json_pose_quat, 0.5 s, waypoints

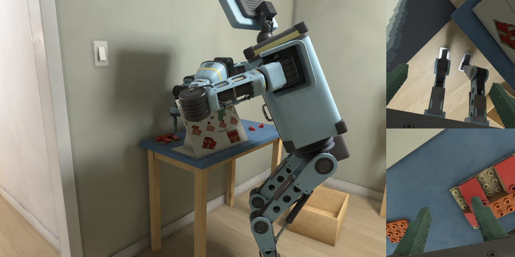R 533 -219 69, 0 1 -100, 79 61 1, 55. L 280 107 228, 0 0 -100, 0 -100 0, 110. Base. Camera 193 1334 492, 17 -95 -26, -99 -17 1
{"right": {"position": [0.533, -0.219, 0.069], "rotation": [0.002, -0.443, -0.896, -0.004], "gripper": 0.055}, "left": {"position": [0.280, 0.107, 0.228], "rotation": [0.001, 1.000, 0.000, -0.001], "gripper": 0.110}, "base": [0.000, 0.000, 0.000]}

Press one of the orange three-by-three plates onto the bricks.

{"right": {"position": [0.412, -0.365, 0.061], "rotation": [0.000, -0.588, -0.809, -0.005], "gripper": 0.063}}
